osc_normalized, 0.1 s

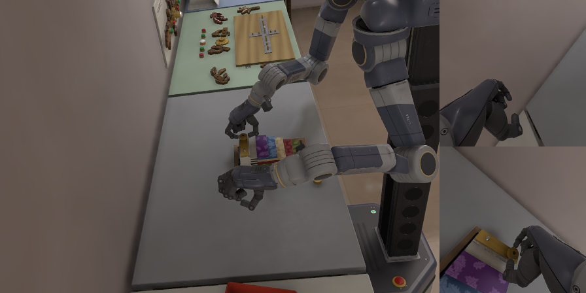R 440 3 61, -1 0 -100, 100 0 -1, 16, tips 18 25 106, 17 69 108, 6 44 63, -10 41 57, -22 41 52. L 468 437 192, 53 10 -84, -82 29 -49, 18, tips 17 -24 107, 17 -70 108, 6 -44 74, -10 -40 66, -21 -39 60. Base. Camera 390 1211 944, 9 -80 -60, -99 -1 -14

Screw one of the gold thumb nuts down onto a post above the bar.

[0.000, 0.000, 0.000, -0.002, -0.005, 0.299, 0.66, 0.000, 0.000, 0.000, 0.000, 0.000, 0.000, 0.000, 0.000, 0.013, 0.000, -0.003, 0.006, 0.001, -0.003, 0.011, 0.000, 0.000, 0.000, 0.000, 0.000, 0.000, 0.61, 0.000, 0.000, 0.000, 0.000, 0.000, 0.000, 0.000, 0.000, 0.000, 0.000, 0.000, 0.000, 0.000, 0.000, 0.000, 0.000, 0.000, 0.000]
